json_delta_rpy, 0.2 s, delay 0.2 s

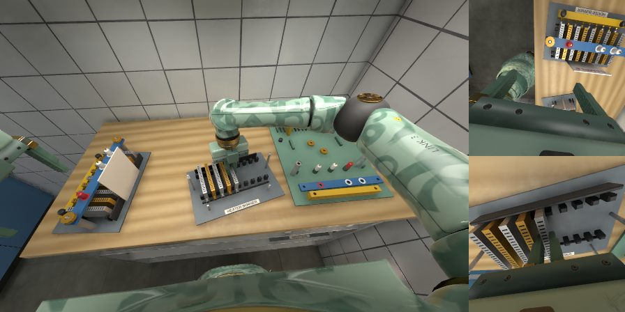R 442 -24 58, -17 -4 -98, 23 -97 0, 11. L 301 343 248, 1 0 -100, 98 -18 1, 110. Base. Camera 152 -7 517, 61 -6 -79, -10 -100 0

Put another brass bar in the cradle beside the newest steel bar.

{"right": {"position": {"x": 0.2, "y": -0.5, "z": 2.2}, "grip": 0.24}}
